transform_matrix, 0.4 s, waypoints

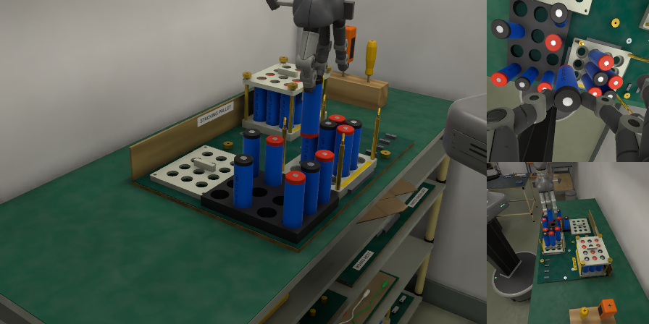R 459 190 273, 2 -2 -100, 58 -81 3, 30, tips 0 -28 175, 30 98 175, 0 25 177, -30 102 174. Base. Camera -393 843 623, 77 -45 -45, -50 -87 2
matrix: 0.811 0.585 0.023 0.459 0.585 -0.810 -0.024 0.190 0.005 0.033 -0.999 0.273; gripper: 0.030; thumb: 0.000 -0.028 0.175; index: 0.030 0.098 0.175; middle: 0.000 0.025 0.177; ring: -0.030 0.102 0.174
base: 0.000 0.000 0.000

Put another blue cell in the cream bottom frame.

matrix: 0.276 0.961 0.036 0.471 0.961 -0.276 -0.011 0.163 -0.001 0.037 -0.999 0.282; gripper: 0.016; thumb: 0.000 -0.003 0.165; index: 0.030 0.094 0.176; middle: 0.000 -0.014 0.158; ring: -0.030 0.108 0.170
